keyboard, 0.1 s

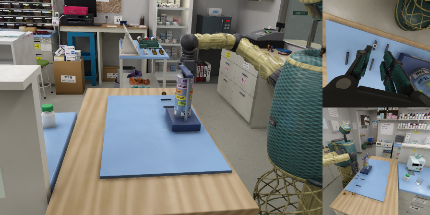R 149 451 1444, 0 100 0, 13 0 -99, 32. Base. Camera 581, 2 37 93, 100 -4 0

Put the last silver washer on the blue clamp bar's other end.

> f15 w2
